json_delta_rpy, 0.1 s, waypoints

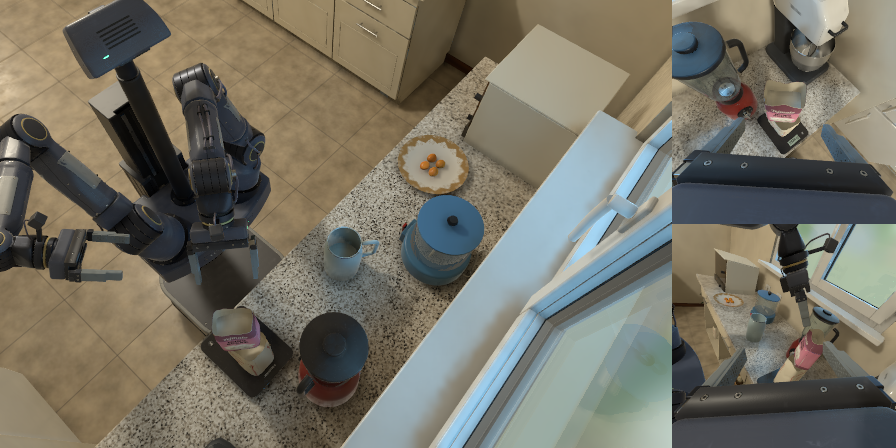R 236 -288 430, 68 68 -28, 72 -54 43, 110. L 428 -165 412, 45 -41 -80, -67 -74 0, 110. Camera 810 -320 1364, -27 38 -89, 76 65 4

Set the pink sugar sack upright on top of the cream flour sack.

{"done": true}
